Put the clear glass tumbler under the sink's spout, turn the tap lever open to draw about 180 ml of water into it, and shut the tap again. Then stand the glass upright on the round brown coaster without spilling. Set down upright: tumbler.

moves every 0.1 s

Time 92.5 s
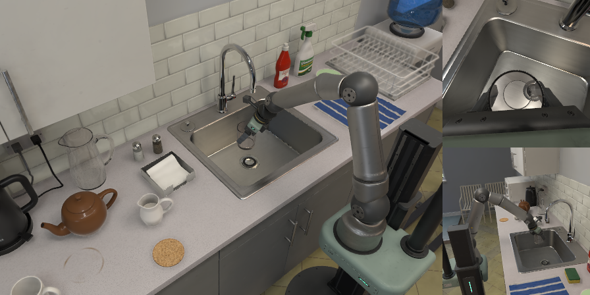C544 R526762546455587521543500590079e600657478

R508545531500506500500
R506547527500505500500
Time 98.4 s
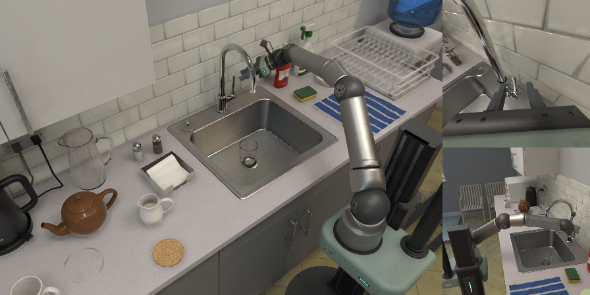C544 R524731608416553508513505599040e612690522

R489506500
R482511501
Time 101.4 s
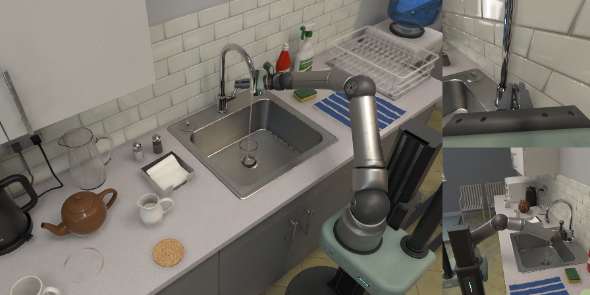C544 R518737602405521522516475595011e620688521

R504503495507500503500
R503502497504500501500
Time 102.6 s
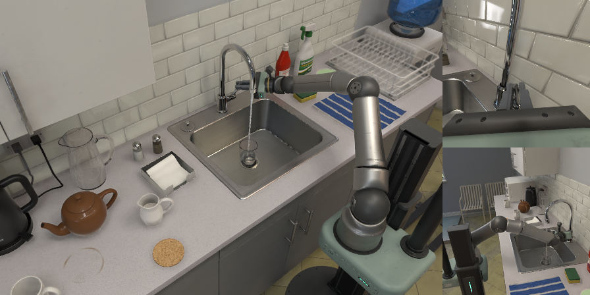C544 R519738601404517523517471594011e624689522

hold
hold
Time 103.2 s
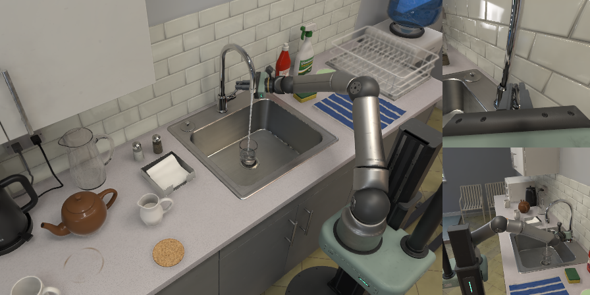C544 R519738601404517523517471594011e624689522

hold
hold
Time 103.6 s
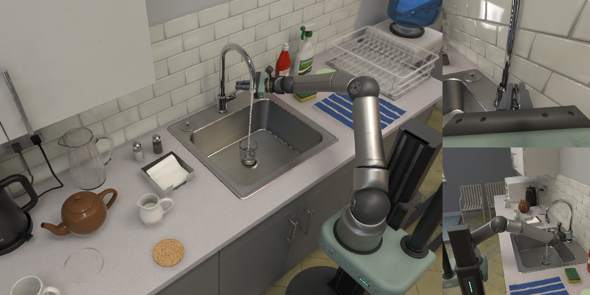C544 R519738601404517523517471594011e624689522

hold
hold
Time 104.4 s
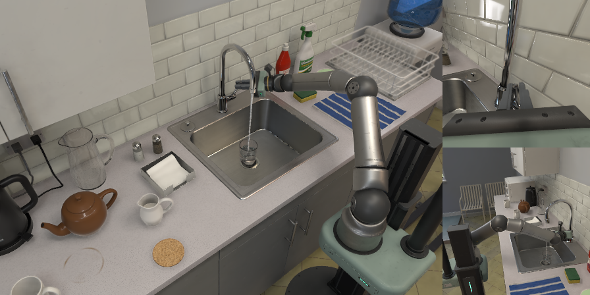C544 R518737602405522521515475596011e622688522

R494498509488500489500
R493498510486501488500
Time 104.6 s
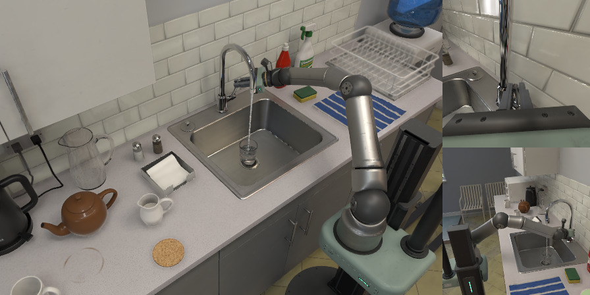C544 R517737604407533518513483598011e616687520

R492499511486501489500
R492500511486501490500
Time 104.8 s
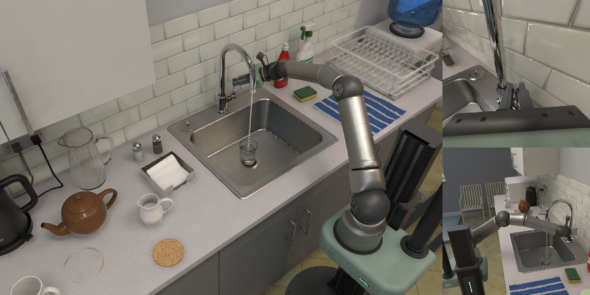C544 R515737606411543514512492599011e609687520

R492500511487501490500
R493501509489500492500
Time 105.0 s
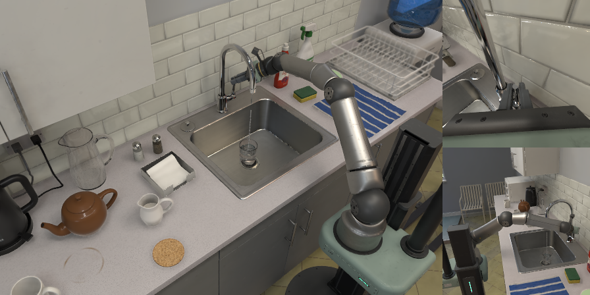C544 R514737608415551510512501599011e603690521

R495501507492500495500
R496501505495501497500
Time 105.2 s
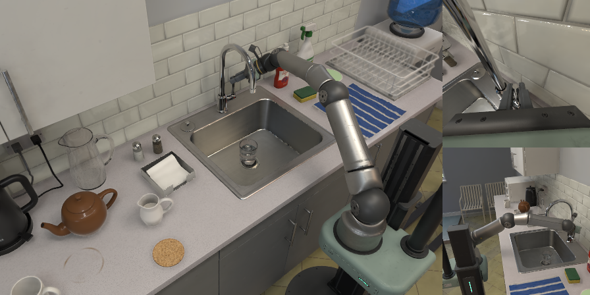C544 R513737608417555507512505599011e599694522

hold
R498500503498501500500
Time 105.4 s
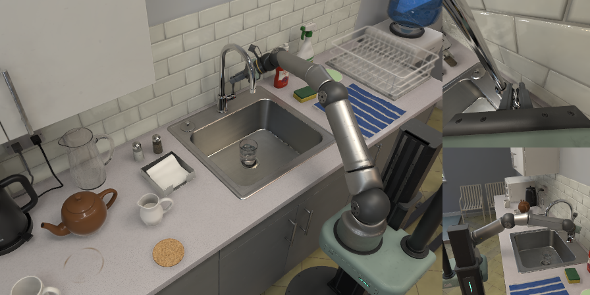C544 R513737609417555507512505599011e599695522

hold
hold
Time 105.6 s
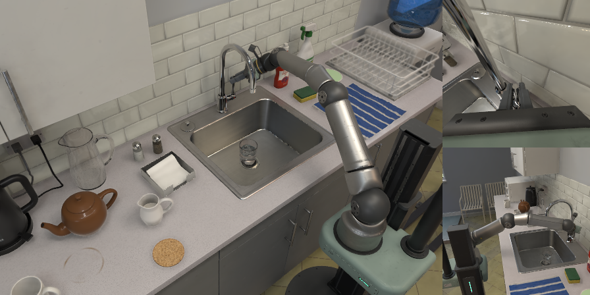C544 R513737609417555507512505599011e599695522

R500501501500500500500
hold
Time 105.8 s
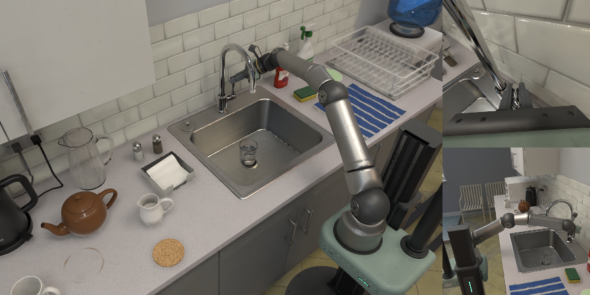C544 R513737609417555507512505599011e599694522

hold
hold
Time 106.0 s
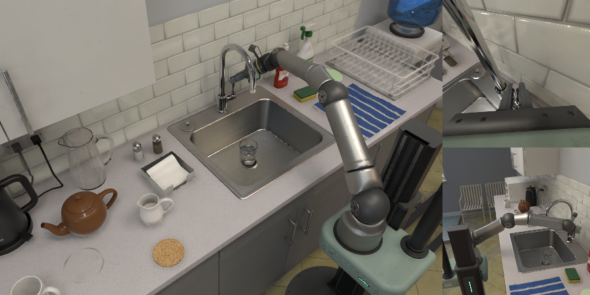C544 R513737609417555507512505599011e599694522

R500500500
hold
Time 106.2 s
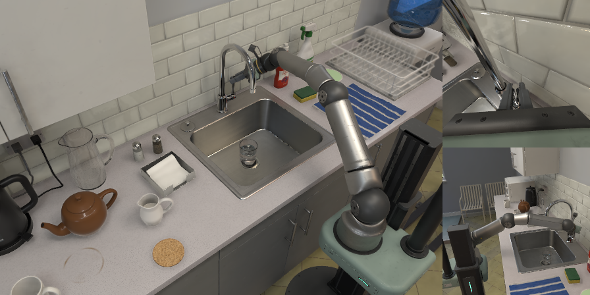C544 R513737609417555507512505599011e599694522

hold
hold
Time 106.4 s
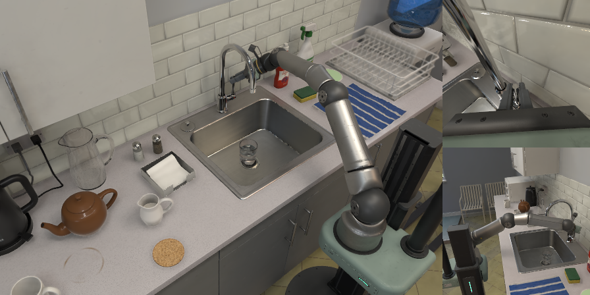C544 R513737609417555507512505599011e599694522

R500500501500500500529
R499500502499500500500
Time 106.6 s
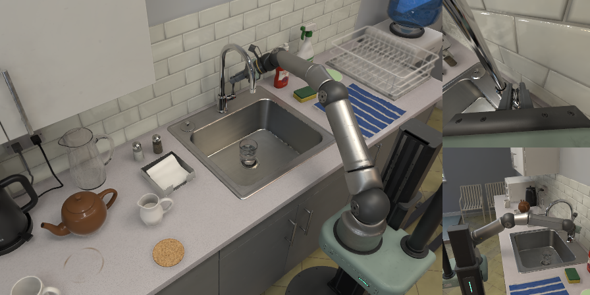C544 R513737609417555508512505599028e599694522

R498500503498501500500
hold
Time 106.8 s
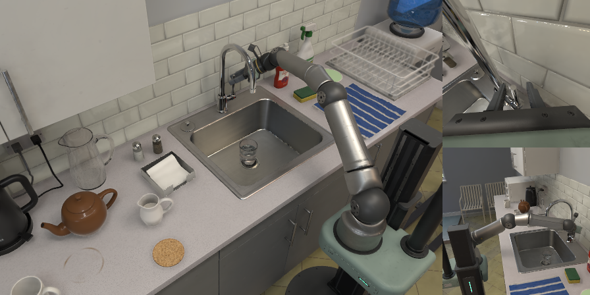C544 R513737609417555507513507599040e598695523

R499500500499500500500
hold
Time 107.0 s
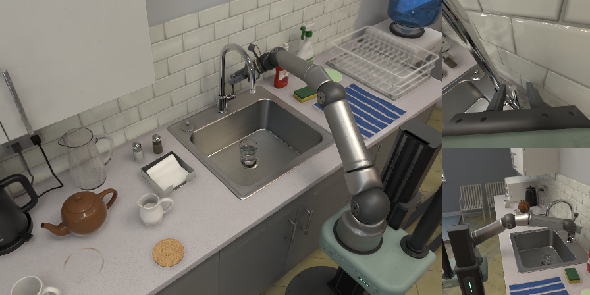C544 R513737609417555507513507599040e598696523

R500500500
R505497499
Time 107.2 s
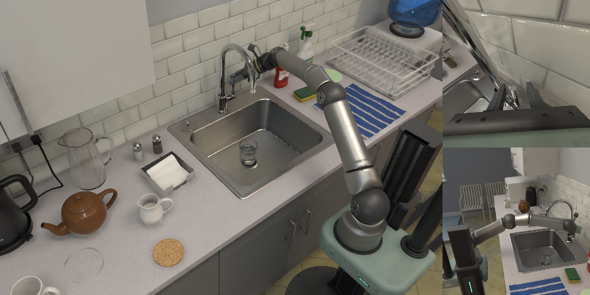C544 R513737609417555507513507599040e598696523

R510494499501500500500
R521489497502500501500
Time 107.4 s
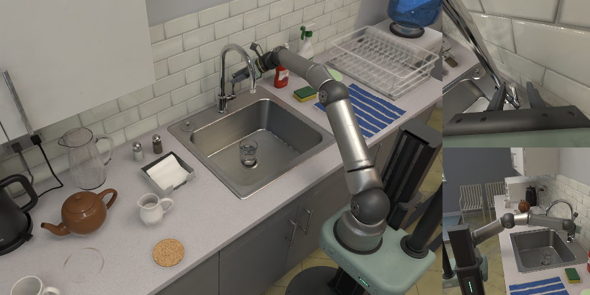C544 R516735609417555507513506599040e599694522

R532486495502501501500
R542493495500504497500
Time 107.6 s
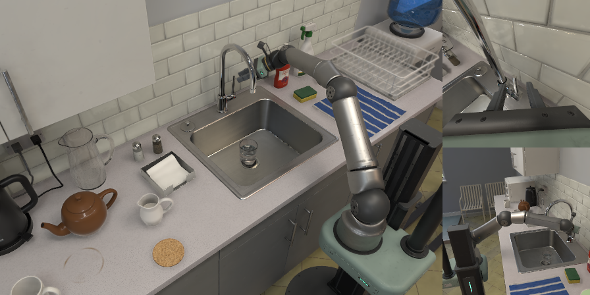C544 R524732608417554509514505599040e604689520

R547507495499506493500
R547521491498508490500
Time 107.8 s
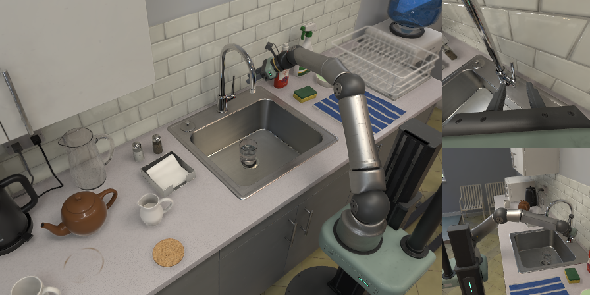C544 R534735607421560513520505598040e609683516

R543530484497510488540
R532537475496510487540
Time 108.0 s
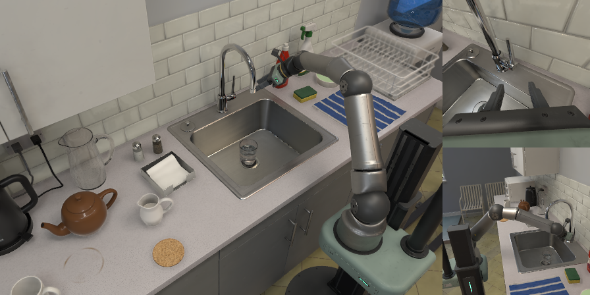C544 R543742602428567518528505596064e611677511

R521540468496510488540
R508540463497508490531
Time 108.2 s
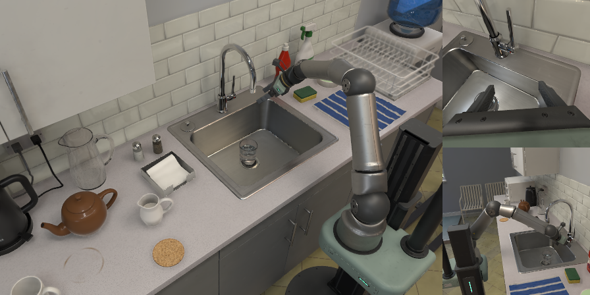C544 R547751595435573521536505593102e611672506

R499538460498507491500
R493538459498506491500
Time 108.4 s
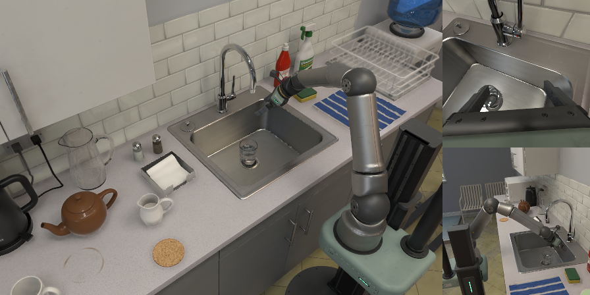C544 R546760586441577523541504591110e609668501

R490536459498506492500
R488536459498506493500
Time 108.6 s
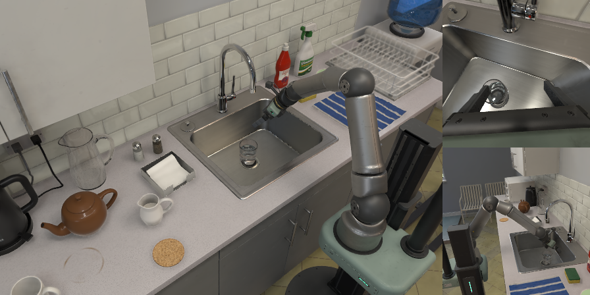C544 R544767577446581525545503589110e607666498

R488535459498505493500
R489533462498505494500
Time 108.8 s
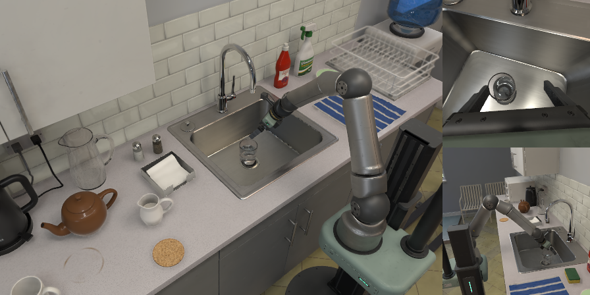C544 R541775568452584526548501587110e603665495

R490529466498504495500
R493521474498503496500
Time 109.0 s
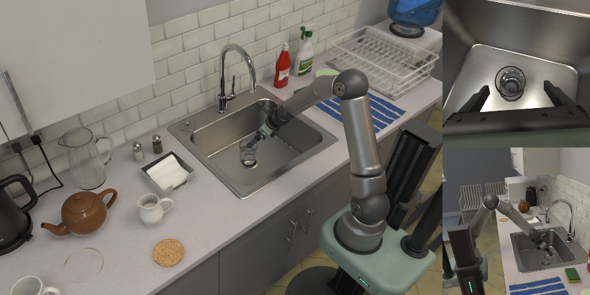C544 R539781561455586526551501586110e601665494

R496513484499502497500
R498507493
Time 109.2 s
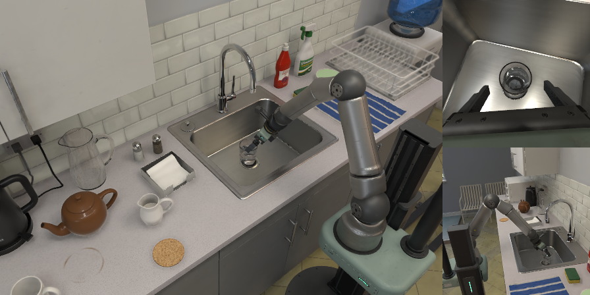C544 R539783558457586526552500585110e599665493

hold
R500500500
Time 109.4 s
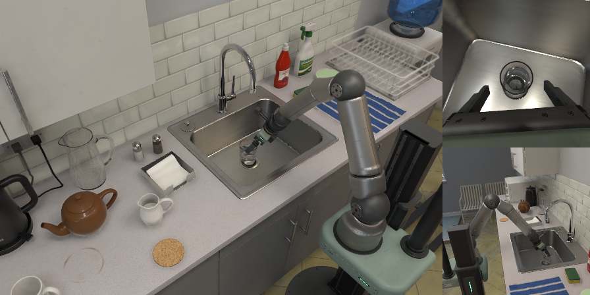C544 R539784558457586526552500585110e598665493

hold
R500500500
